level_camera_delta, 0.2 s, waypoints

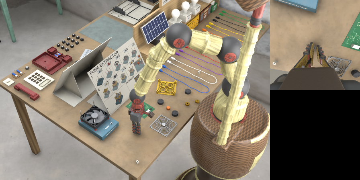R 12 1499 1198, 1 100 1, 36 -1 93, 10. Base. Camera 2323, 0 70 71, 100 0 0

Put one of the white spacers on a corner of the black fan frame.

R492475504500500500490
